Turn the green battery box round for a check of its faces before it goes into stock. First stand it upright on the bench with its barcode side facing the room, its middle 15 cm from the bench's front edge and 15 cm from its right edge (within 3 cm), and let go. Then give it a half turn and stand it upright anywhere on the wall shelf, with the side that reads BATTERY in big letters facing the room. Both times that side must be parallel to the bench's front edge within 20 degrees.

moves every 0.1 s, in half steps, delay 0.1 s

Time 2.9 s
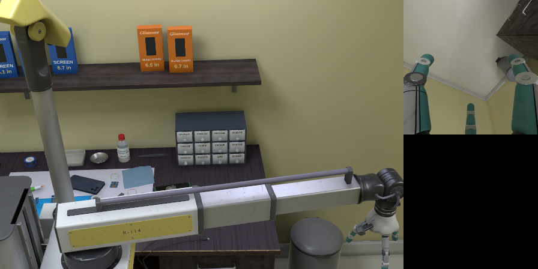C534 R625796534500600500497500600142t500418647i571541647m429541647e600734529

hold
R482500512500496500500t500504500i497498500m503498500
R455500531500492500500t500507500i494497500m506497500
R427500551500488500500t500510500i492495500m508495500
R405500566500482500500t500510500i491495500m509495500
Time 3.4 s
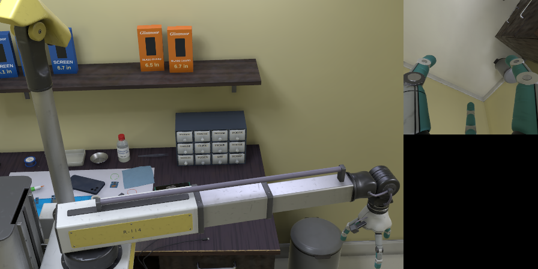C534 R618796539500600500493500600137t500424647i566538647m434538647e596734532

R395500574500480500500t500509500i491495500m509495500
R391500577500478500500t500507500i491495500m509495500
R391500577500478500500t500505500i491495500m509495500
R391500575500476502500t500505500i491495500m509495500
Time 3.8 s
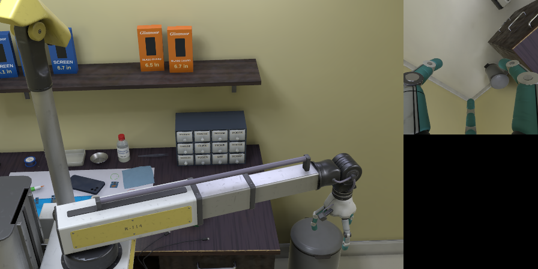C534 R595796554501600500477501597113t500435647i555532647m445532647e574734545

R393500575500476502500t500506500i491495500m509495500
R393500577500476500500t500507500i497498500m503498500
R393500577502474500500t500508500i497498500m504498500
R393500575502474502500t500497500m502499500
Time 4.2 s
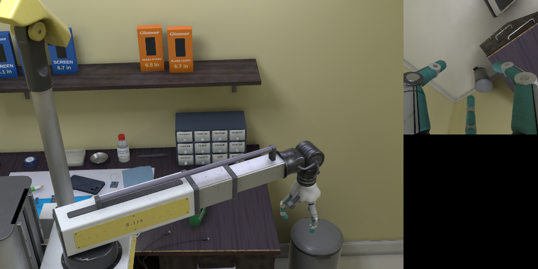C534 R571796571501600499460501592095t500442647i547527647m453527647e551734558

R393500575500474502500t500506500i485491498m515491498
R393500577500472502500t500499500i499500500m501500500
R393500577500470502500t500504500i501501500m498501500
R393500575500470500500t500504499i499499500m501499500
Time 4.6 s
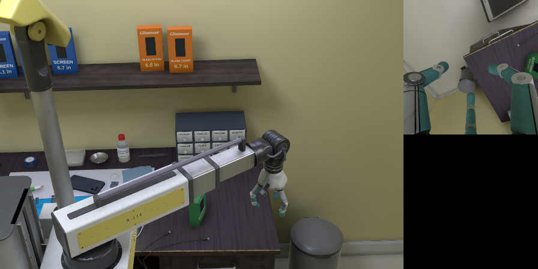C534 R547796587500600500441500581083t500445647i541524647m460523647e530734571

R393500575502470500500t500503500i503501500m497501500
R393500575502470502500t500502500i502501500m498501500
R393500577500470502500
R393500577500468502500
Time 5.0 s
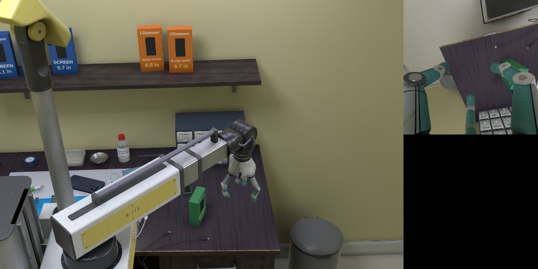C534 R524796604500600500425500566086t500448647i544525647m456525647e509734584

R393500577500468502500
R393500575500468502500
R400500571502470500500
R411500563502474500500
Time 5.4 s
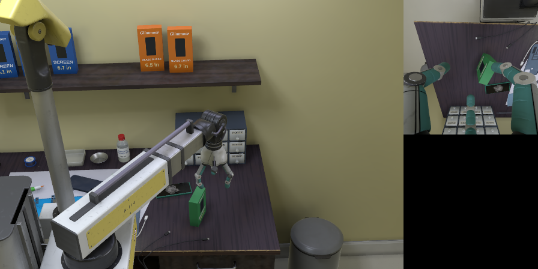C534 R500796620500600499411501545087t500448647i545526647m455526647e489734598

R428500549500478502500
R446500537500484502500
R468500523500490502500
R485500509
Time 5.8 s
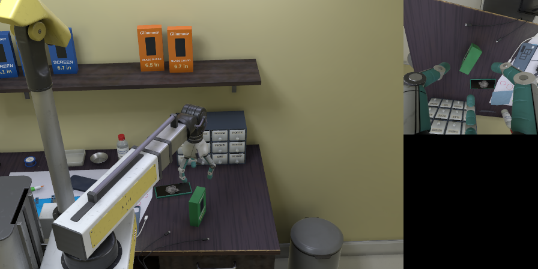C534 R486796630500600500405501532087t500448647i545526647m455526647e476734607

hold
hold
hold
R502510500e500510498
R500526500e500526498
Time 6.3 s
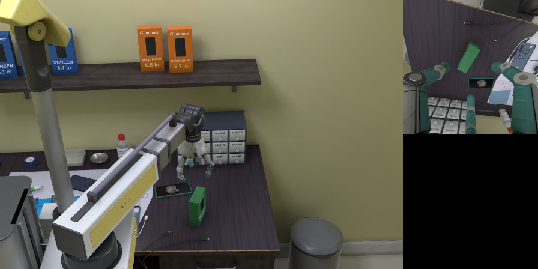C534 R485796630500600500405500531087t500448647i545526647m455526647e474734608

R500542500e500538498
R500554500e500544498
R500558500e500544498
R500558500e500544498
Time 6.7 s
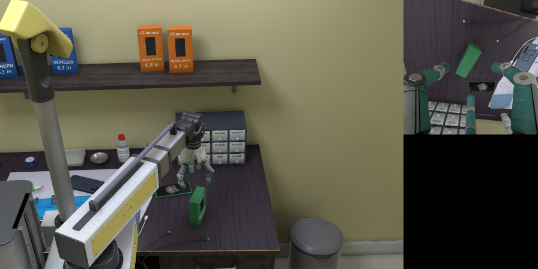C534 R485805630500600500405500531087t500448647i545526647m455526647e474742608

R500556500e500544498
R500554500e500544498
R500544500e500544498
R500526500e500526498
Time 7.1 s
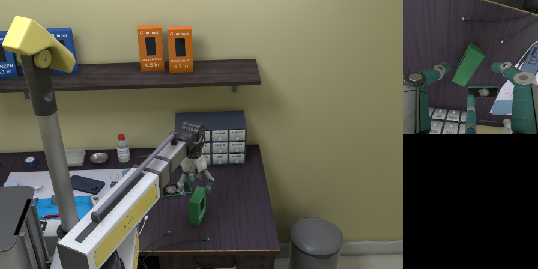C534 R485815631500600500405500531087t500448647i545526647m455526647e474752608

hold
hold
hold
hold
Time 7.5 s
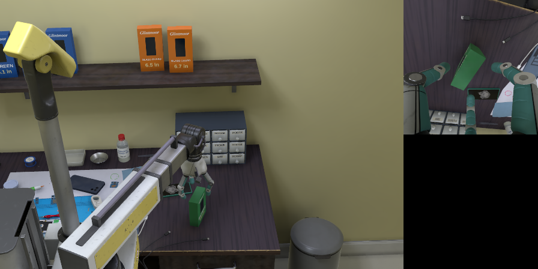C534 R485817631500600500405500531087t500448647i545526647m455526647e474755608

hold
R500506500e500508498
R500522500e500522498
R500540500e500536498
R500550500e500544498
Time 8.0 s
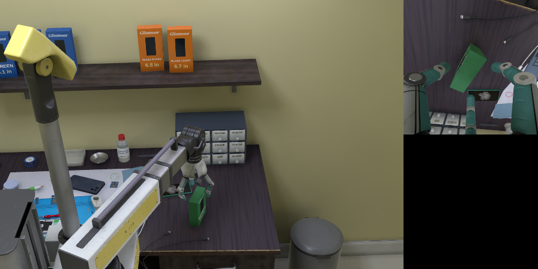C534 R485820631500600500405500531087t500448647i545526647m455526647e474757608

R500552500e500546498
R500548500e500544498
R500536500e500536498
hold
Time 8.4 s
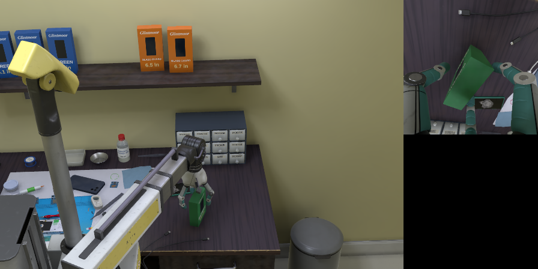C534 R485830631500600500405500531087t500448647i545526647m455526647e474767608

R500502498
hold
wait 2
R502500502t500503500i497498500m503498500
R503500504502500500500t500507500i494497500m506497500
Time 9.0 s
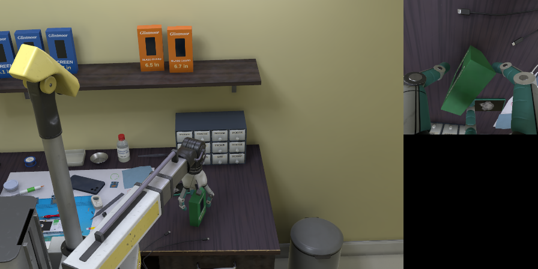C534 R485831630500600500405500531087t500448647i545526647m455526647e474770608

R502500502t500510500i491495500m509495500
Rt500511500i490494500m510494500
Rt500511500i490494500m510494500
Rt500511500i490494500m510494500
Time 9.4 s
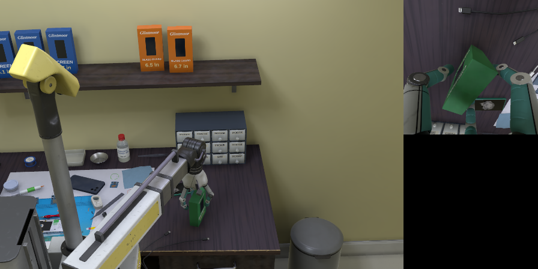C534 R485831631500600500405500531069t500458647i537521647m463521647e475770608

Rt500511500i490494500m510494500
Rt500504499i496498499m504498499
Rt500507498i492495497m508495497
Rt500512495i487492494m513492494
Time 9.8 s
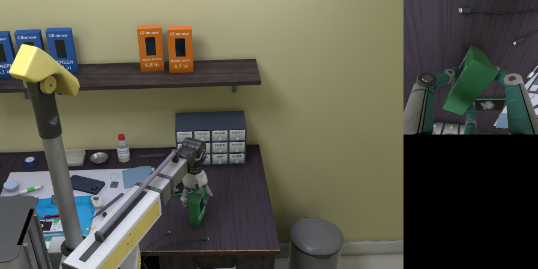C534 R485831631500600500405500531048t500468647i527516647m473516647e475770608

Rt500514495i486491494m514490494
Rt500516495i488490495m512490495
Ri490491496m510491496
Rt500515495
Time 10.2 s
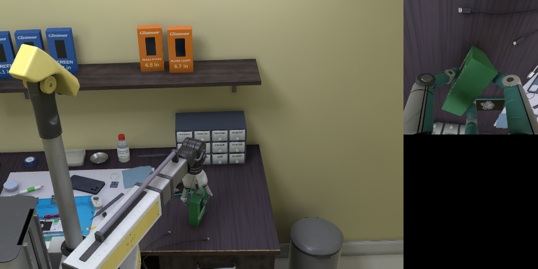C534 R485831631500600500405500531037t500469646i519514644m481514644e475770608

hold
hold
R500494500
R500482500e500484502
R500472500e500472502
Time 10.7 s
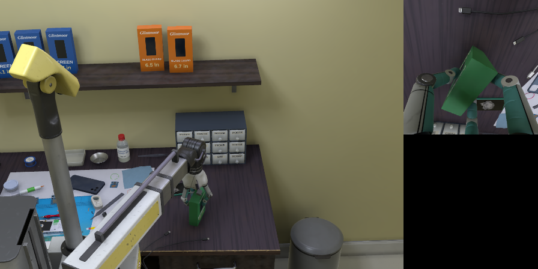C534 R485831631500600500405500531035t500469646i517514644m483514644e475769608

R500470500i494490496m506491496e500470500
R500480500e500480500
hold
Ri493492496m507492496
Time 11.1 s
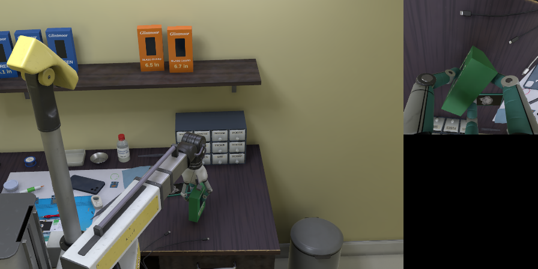C534 R485825631500600500405500531034t500469647i517514644m483514644e475764608

hold
hold
R507498496500524500500
R515498495500552500500
R524500495500574500500
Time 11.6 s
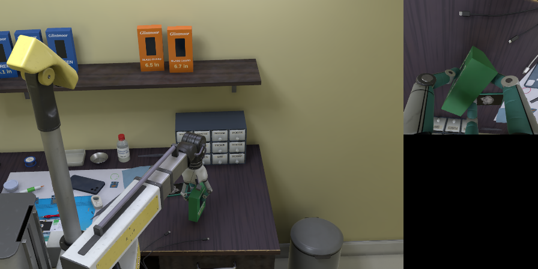C534 R486825631500600500407500538034t500469646i517515644m483515644e475764608

R527500494500590500500
R529500492500596500500
R531500492500598500500
R531500492500598502500
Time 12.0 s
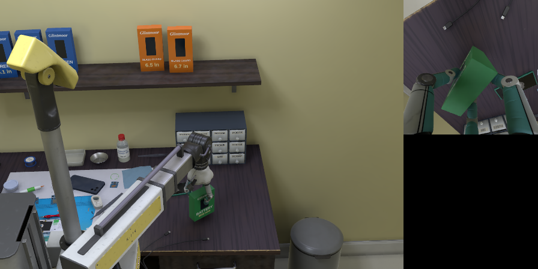C534 R491825629500600501447500585034t500469646i517515644m483515644e480764607

R529500494500598502500
R529498492500600500500
R529500492500600500500
R531500492500598500500
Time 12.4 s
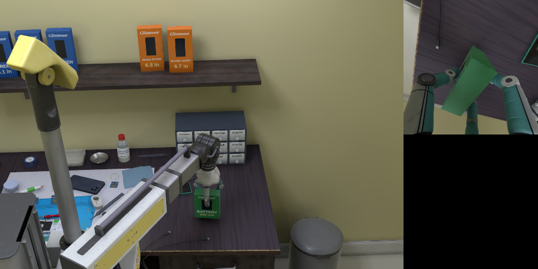C534 R498825628500600501519499598034t500469646i517515644m483515644e486764606

R531500492500598502500
R529498494500598502500
R529498492498598502500
R531500492498598500500
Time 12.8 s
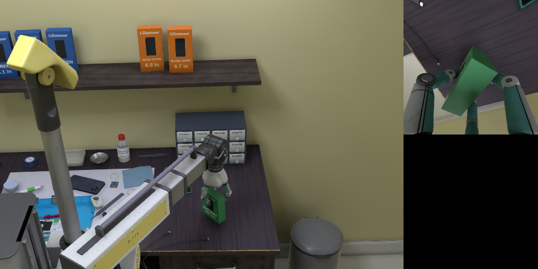C534 R504825626499600502580500560034t500469646i517515644m483515644e492764604

R531500492500598500500
R529500494500600500500
R529500492500600502500
R529500492500598502500
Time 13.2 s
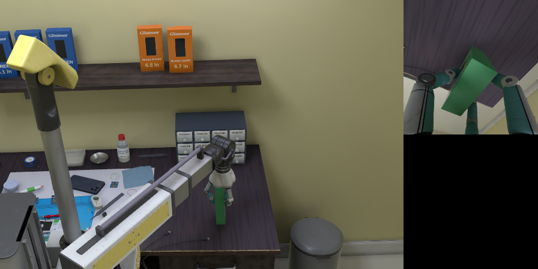C534 R511825625500600502599501490034t500469646i517515644m483515644e497764604

R531500492500598502500
R531500492498598502500
R529500494498596502500
R525500495500588500500
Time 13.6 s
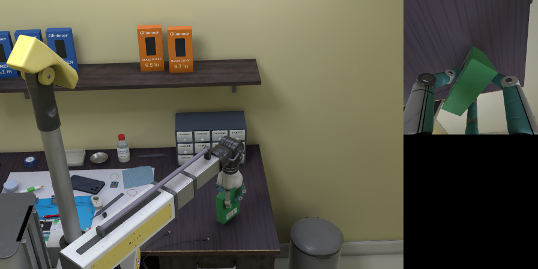C534 R518825623499600502567502426034t500469646i517515644m483515644e503764602

R523500493500578500500
R519500494500560502500
R514500497500544502500
R506500499500524500500
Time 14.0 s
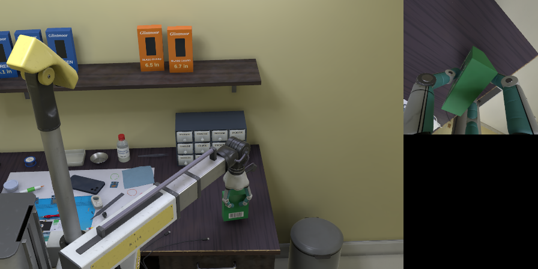C534 R523825622499600503515503401034t500469646i517515644m483515644e508764601

hold
hold
R500502500
R500510500e500512502
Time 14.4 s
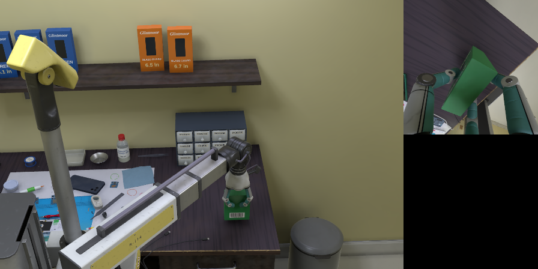C534 R524825622499600503505503400034t500469646i517515644m483515644e509764601

R500524500e500524500
R500532500e500534500
R500530498e500530500
R500516498e500518500
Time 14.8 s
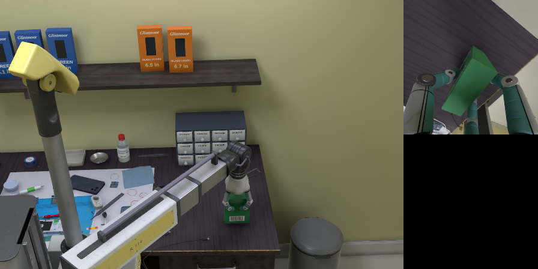C534 R524830622499600503505503400034t500469646i517515644m483515644e509768601

hold
hold
Rt500512496i495493497m506493497
R502500498t500505499i498497499m502497499
Rt500499500i501500500m499500500
